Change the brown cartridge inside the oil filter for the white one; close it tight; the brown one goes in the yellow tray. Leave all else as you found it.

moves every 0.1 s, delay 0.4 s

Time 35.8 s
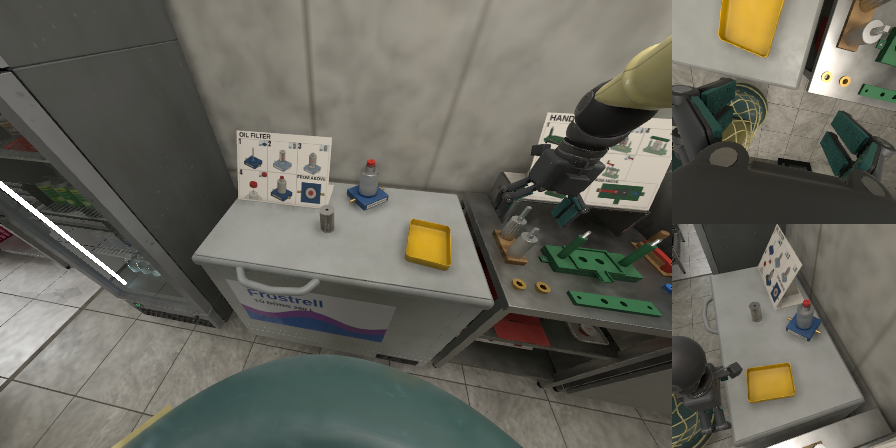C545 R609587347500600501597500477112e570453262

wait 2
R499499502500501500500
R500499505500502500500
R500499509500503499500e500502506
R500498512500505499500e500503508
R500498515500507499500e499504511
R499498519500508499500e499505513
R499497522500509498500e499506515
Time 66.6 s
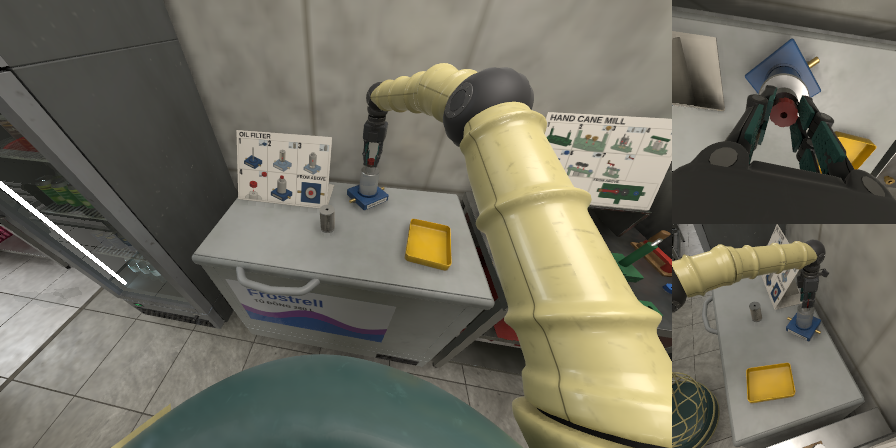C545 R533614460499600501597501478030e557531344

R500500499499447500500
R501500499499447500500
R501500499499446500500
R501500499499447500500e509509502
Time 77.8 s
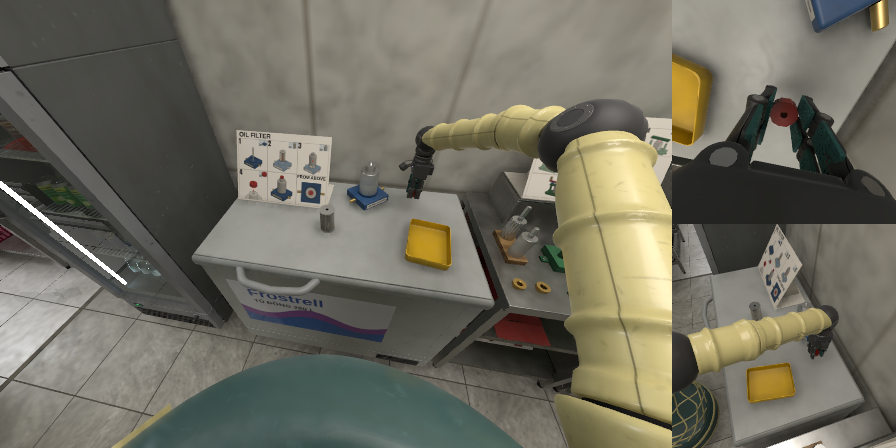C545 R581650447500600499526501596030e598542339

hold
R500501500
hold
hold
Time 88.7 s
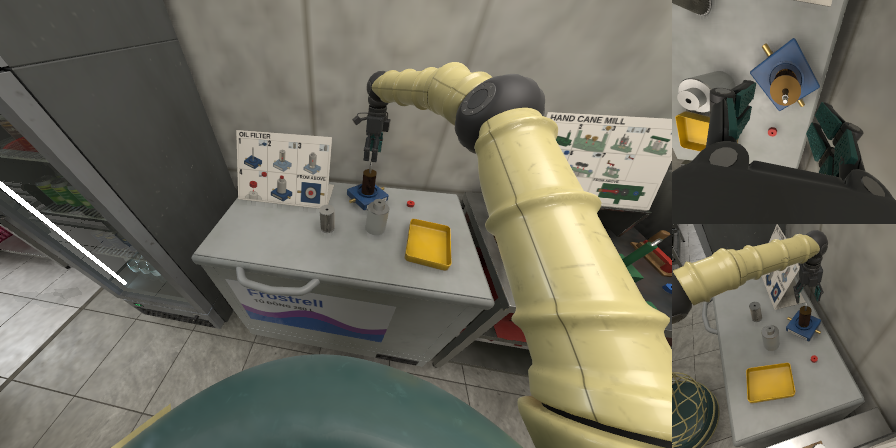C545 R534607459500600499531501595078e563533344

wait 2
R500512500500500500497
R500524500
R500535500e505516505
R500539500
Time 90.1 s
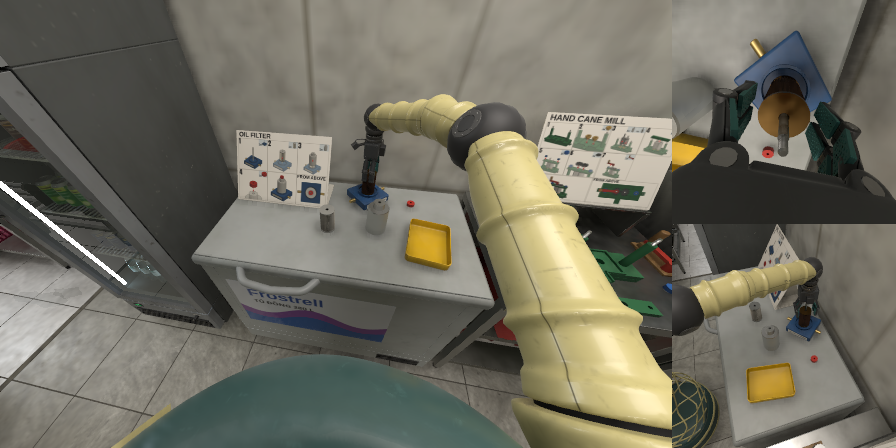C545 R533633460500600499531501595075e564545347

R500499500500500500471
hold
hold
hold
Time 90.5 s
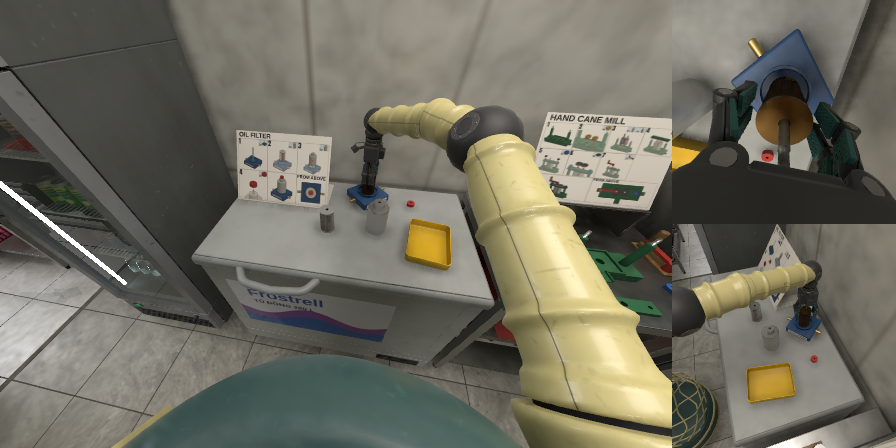C545 R534634460500600500531500595075e564545348

hold
hold
R499491500
R499481500
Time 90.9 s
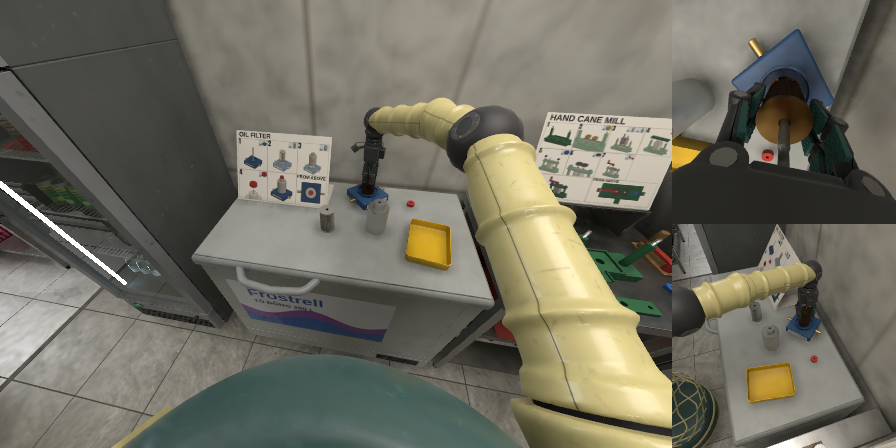C545 R534634460500600500531500595056e564545348

R500468500
R500460499
R500455500
R500455500
R500456500
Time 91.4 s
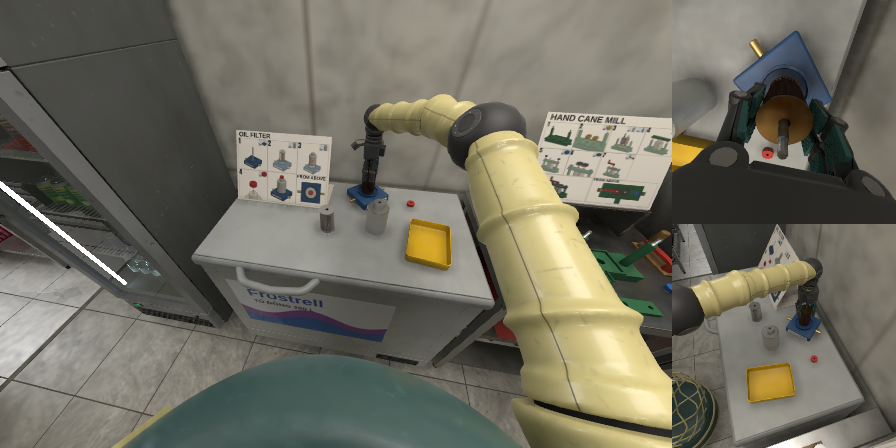C545 R533630459500600500531500595056e564543347

R499456500e498488496
R499455500
R501457498
R507464490
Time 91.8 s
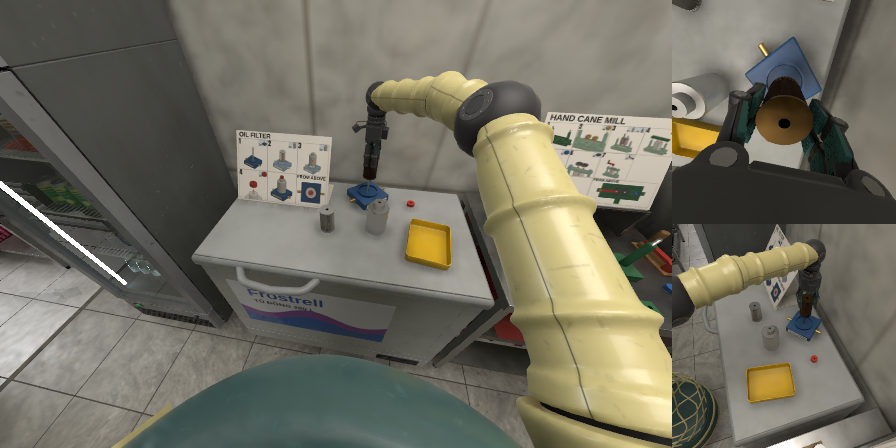C545 R534611460500600500531500595056e563534345

R515473480
R525486467
R532498458
R535508453
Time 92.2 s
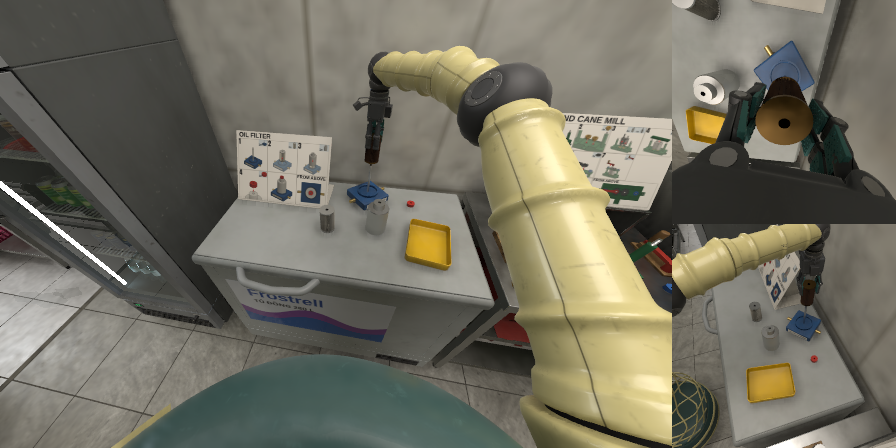C545 R534592459500600500531500595056e562528342

R535514452e548470467
R534518453
R535521453
R534524453
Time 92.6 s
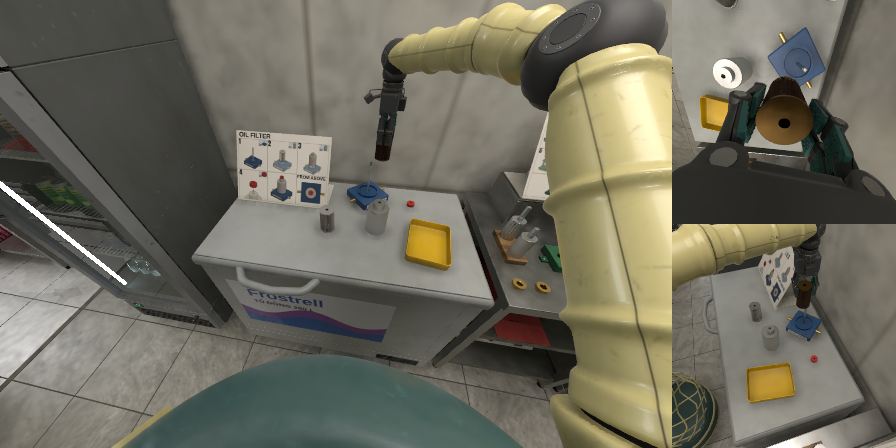C545 R544586447501600500531499595056e576510332

R533526454
R532529456
R531531457e533497477
R530534459
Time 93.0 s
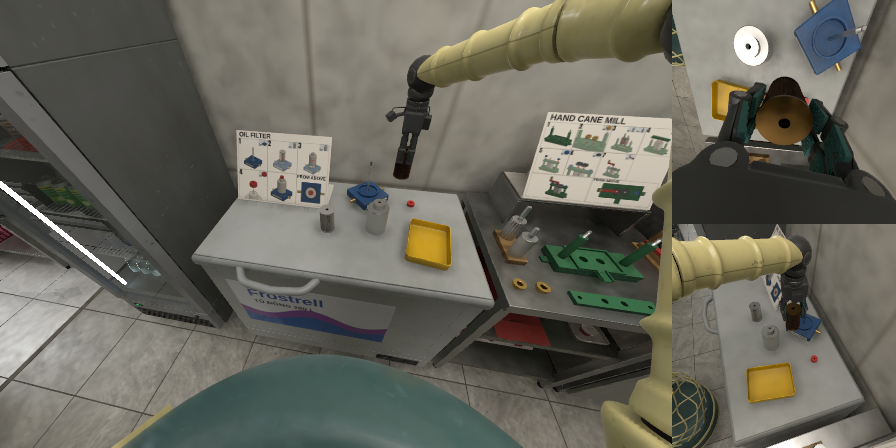C545 R559594426501600500531499595056e596498317

R529536461
R524537466
R518537473
R511530484
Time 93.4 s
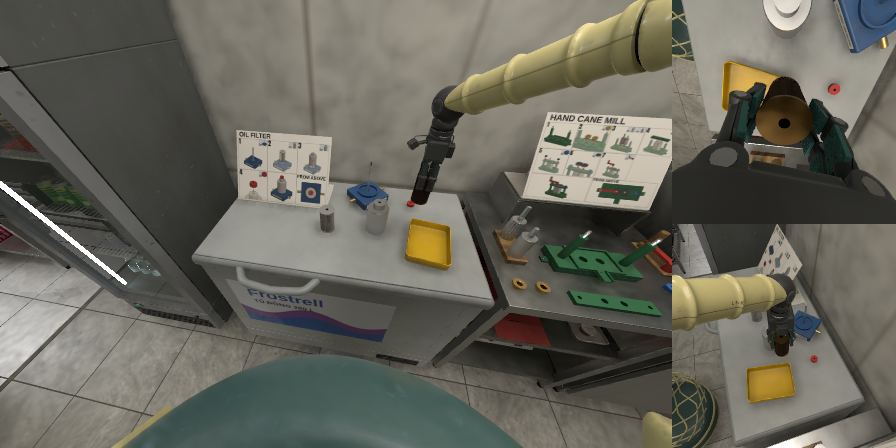C545 R574607407500600500531500595056e611494306

R505521493
R502510498
R500502499500500500500
hold
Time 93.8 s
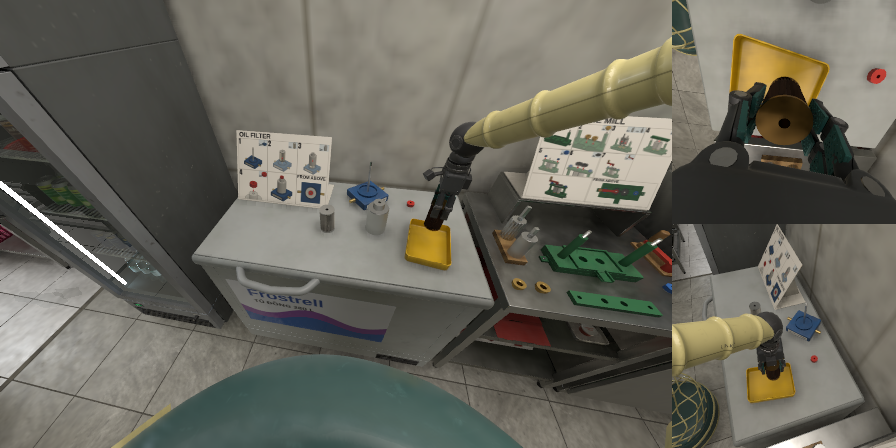C545 R585623392500600500531500595056e620495301

hold
hold
R499511500
R499521500
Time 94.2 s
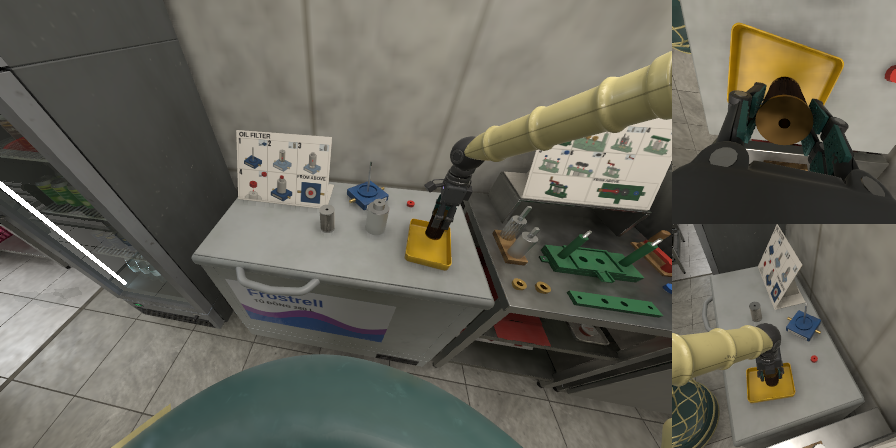C545 R587629390500600500531500595056e621497302

R500525500e501513511
R500524500
R500518500
R499511500
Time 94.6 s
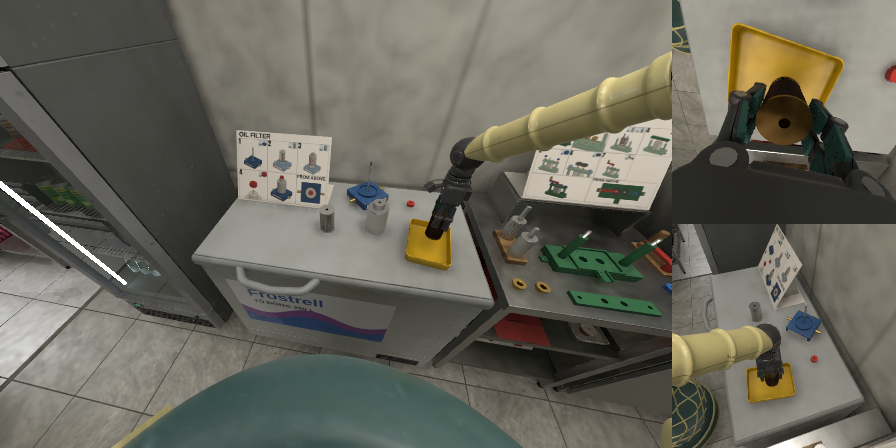C545 R586631390500600500531500595056e620498303

R499504500
hold
hold
R500500500500500500519
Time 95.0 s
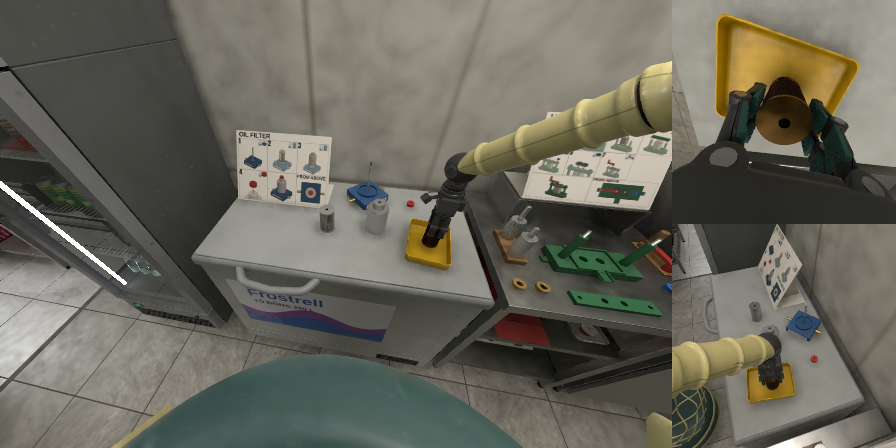C545 R586641390500600499531501595056e620503308

hold
hold
hold
hold
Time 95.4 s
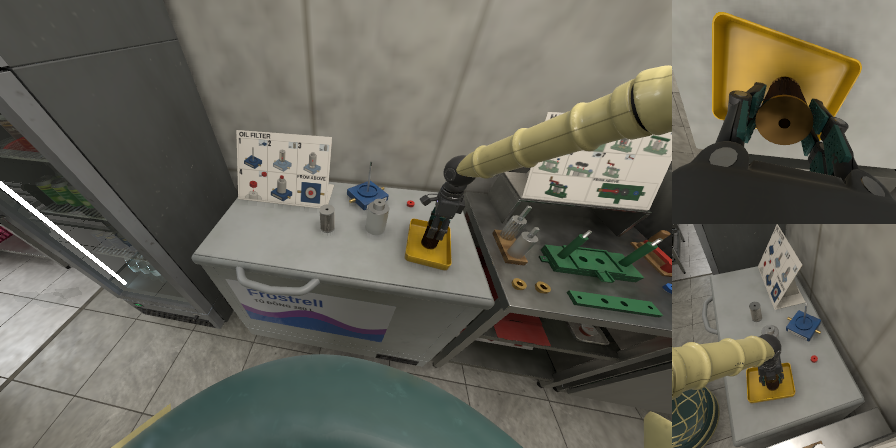C545 R586643390500600500531500595056e620503308

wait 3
R499491500500500500503
R499480500
R500468499
R498461499
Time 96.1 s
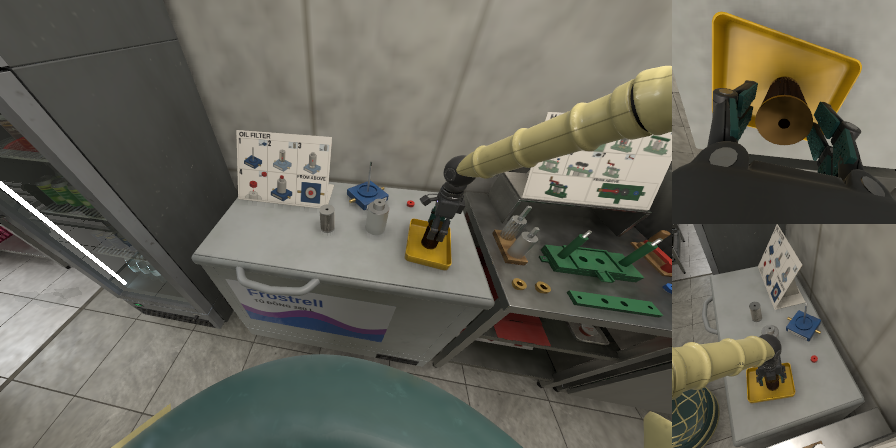C545 R586643390500600500531500595075e620504308

R487459503e497484487
R474462506
R458469510
R446477512
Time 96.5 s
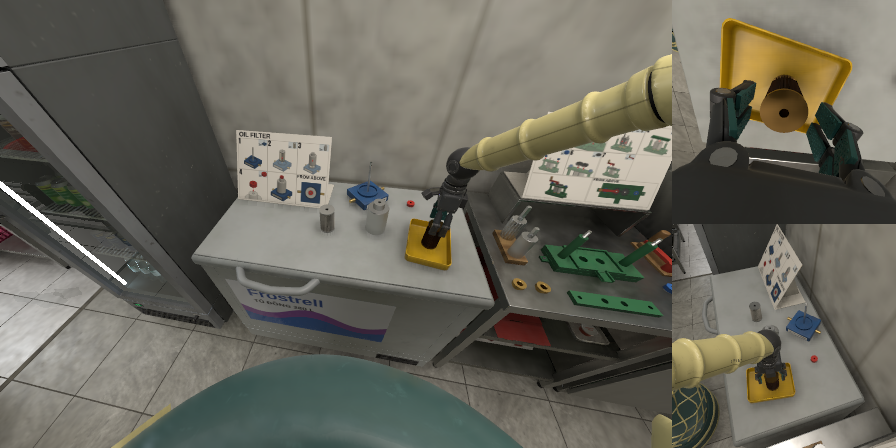C545 R586635390500600500531500595078e620499304

R441483513
R440488513e465496518
R440492513e465500520
R440495513e462502520
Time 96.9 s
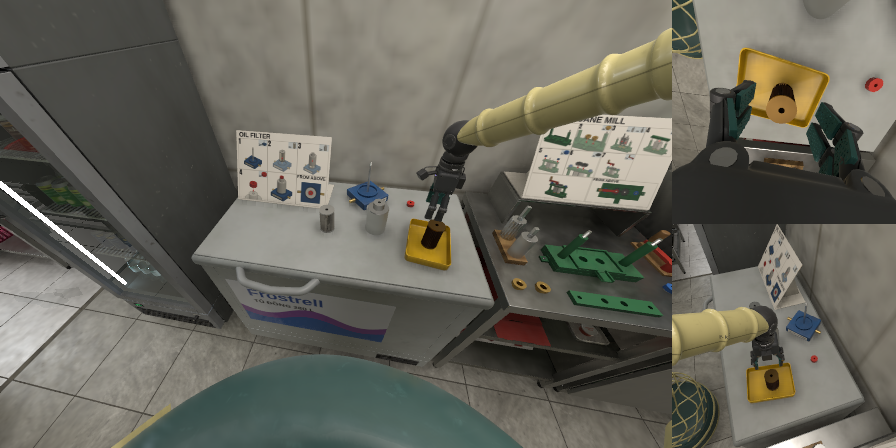C545 R575618392500600500531500595078e614492302

R439498514e460504520
R438501513e459506520
R439503513e459508520
R441506513e459511520
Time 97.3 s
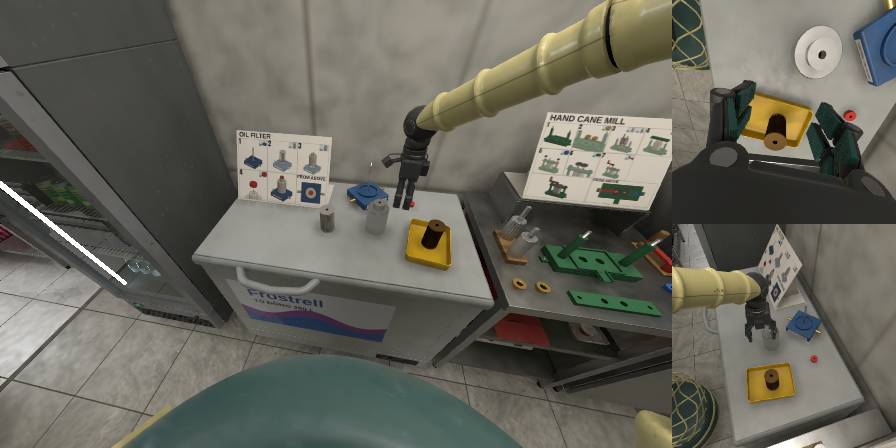C545 R549613398501600499531500595078e598490309

R441510513e458514520
R442515513e458517520
R448520512e462520519
R459525509e468521517
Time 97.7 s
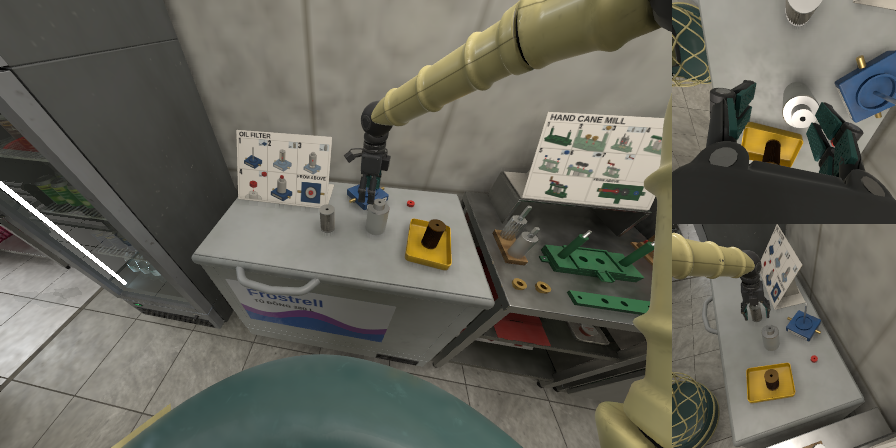C545 R519613404501600499531501595078e575494320

R475524505e480517513
R489518503
R498510501
hold
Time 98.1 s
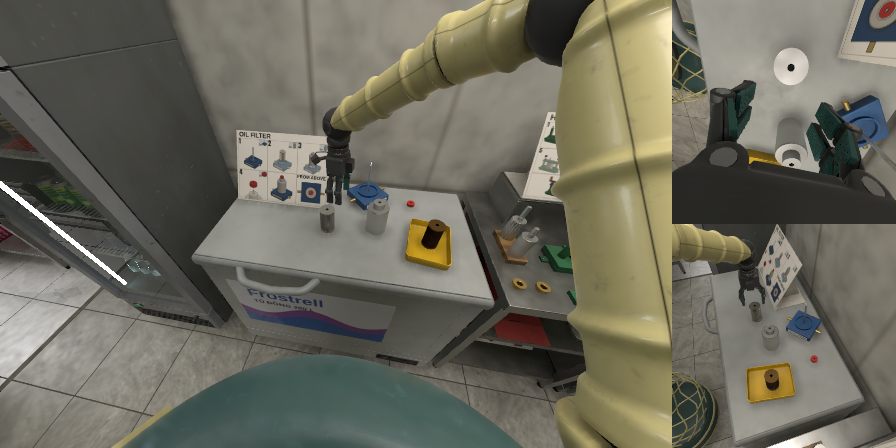C545 R497619408500600499531501595078e561500327

hold
hold
hold
R499511501
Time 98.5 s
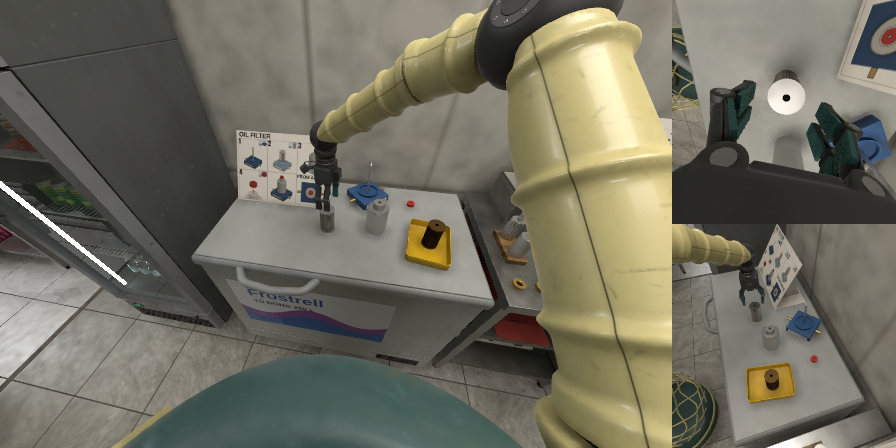C545 R490627410500600499531501595078e554506331

R497522502
R497530502
R499531501
R500525500
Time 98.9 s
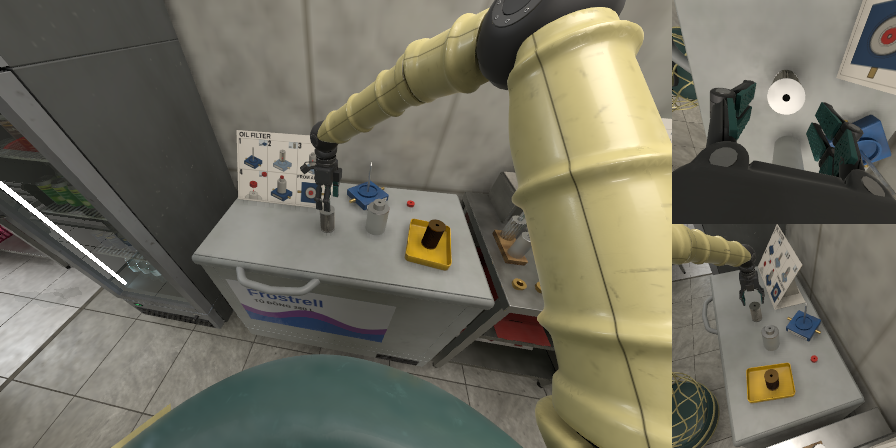C545 R490627410500600500531500595078e555506331

R501516500501500500500
R500507500
hold
hold
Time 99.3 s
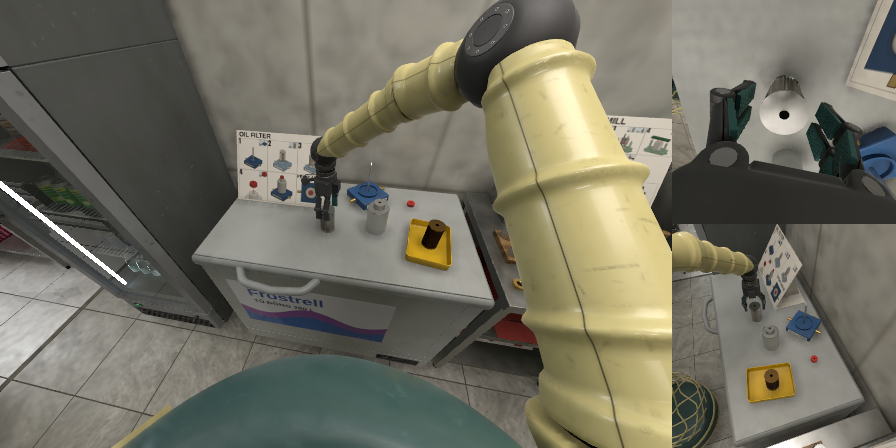C545 R489640410500600499531501595078e552512335

hold
R500499500500500500468
hold
R500500500
hold
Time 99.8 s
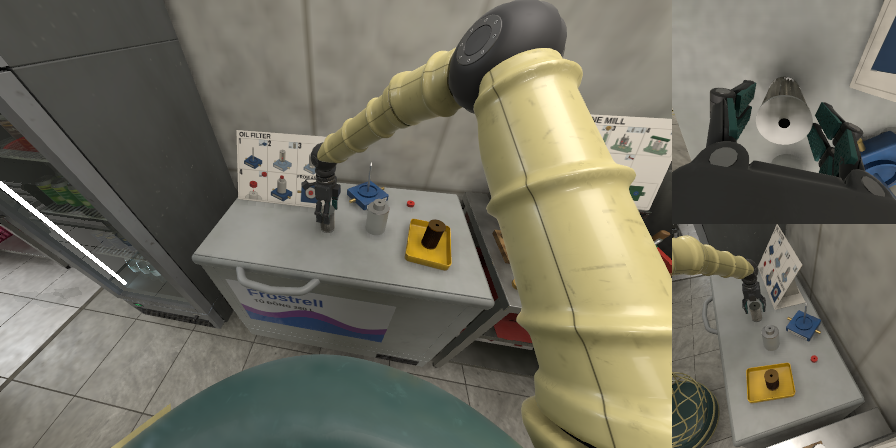C545 R489643410500600500531500595078e551514336

hold
hold
hold
hold
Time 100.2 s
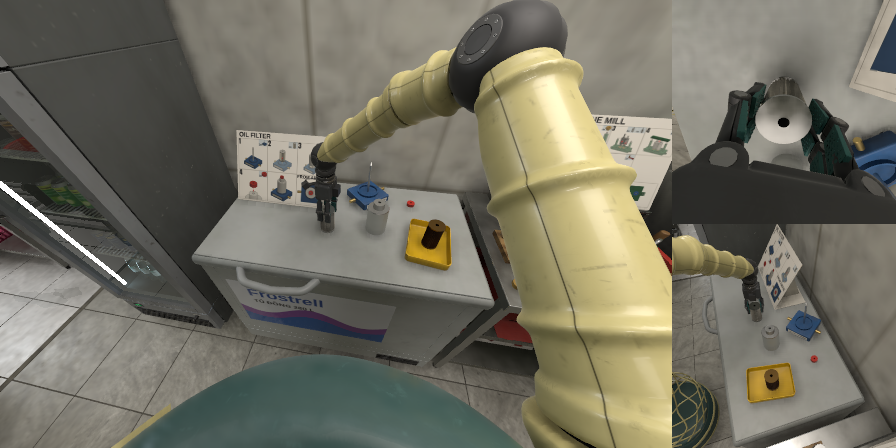C545 R489643411500600500531500595056e551514336

R500492500
R501483501
R506472506e510490494
R512464512e514490494
R519460520e517491495
R524458526
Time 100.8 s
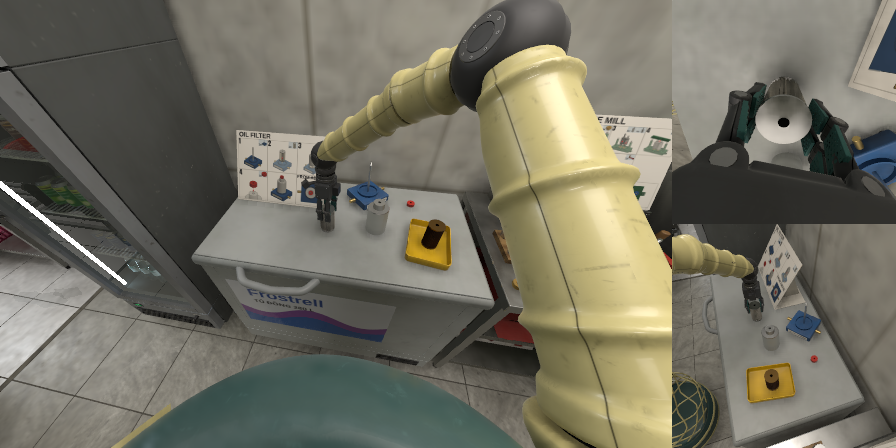C545 R489641410500600500531500595056e551513335

R528459530
R529461532
R530463533
R531464534
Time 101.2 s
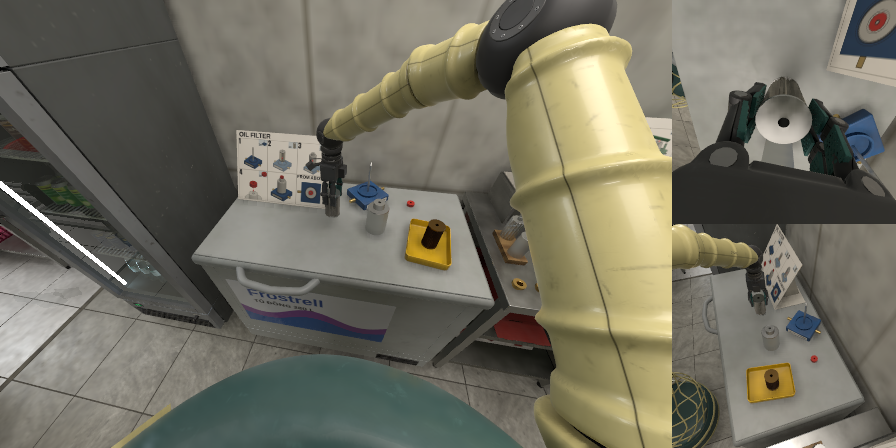C545 R495625417500600500531500595056e557509333

R532466535
R533468536
R533470537
R533473537e499526513
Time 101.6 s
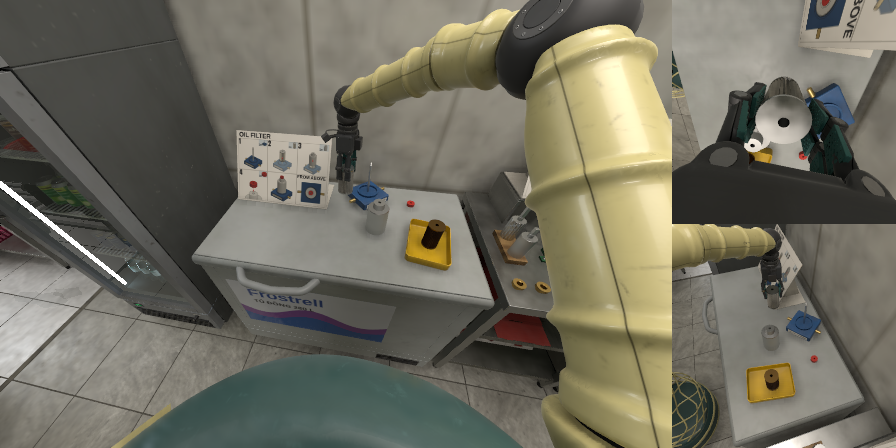C545 R508608432500600500531501595056e563509333

R530481534e496530515
R527490529
R517501520
R508509510
